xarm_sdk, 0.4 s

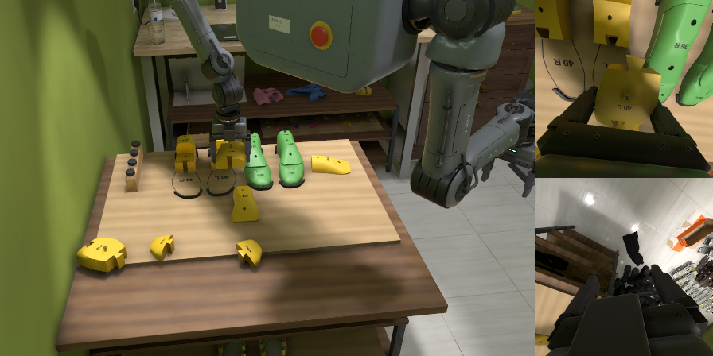R 425 -276 162, 0 0 -100, 0 -100 0, 94. L 101 400 108, 0 -1 -100, 70 -71 1, 88. Base. Camera -768 -568 892, 61 57 -55, 68 -73 -1
right.set_servo_cartesian([424.6, -276.5, 162.3, -179.9, 0.0, 0.0])
right.set_gripper_position(850)
left.set_servo_cartesian([101.1, 400.1, 107.8, 179.7, 0.2, 44.8])
left.set_gripper_position(800)
base.move(0.0, 0.0, 0.0)

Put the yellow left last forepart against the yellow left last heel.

right.set_servo_cartesian([424.7, -276.5, 162.3, -180.0, 0.0, 0.0])
left.set_servo_cartesian([92.2, 443.9, 76.8, 179.6, -0.2, 44.4])
left.set_gripper_position(710)
base.move(0.0, -0.1, 0.0)
